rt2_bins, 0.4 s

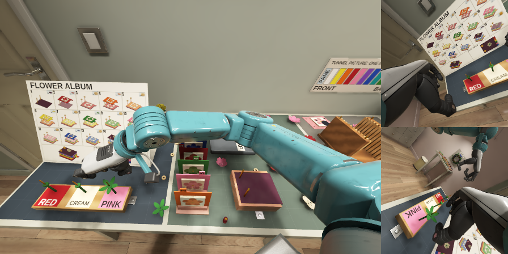R 463 84 104, 25 18 -95, 18 96 23, 32, tips 16 15 109, 15 79 109, 6 44 74. L 499 326 183, 0 0 -100, -98 22 0, 27, tips 16 -18 107, 16 -76 107, 6 -43 74. Base. Head -26 42. Camera 193 -37 454, 67 -33 -67, -44 -90 0

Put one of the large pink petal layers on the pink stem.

0 140 69 164 124 133 78 171 128 128 128 128 128 128 128 128 128 128 128 128 128 128 128 181 128 128 128 128 128 128 128 128 128 128 128 128 128 128
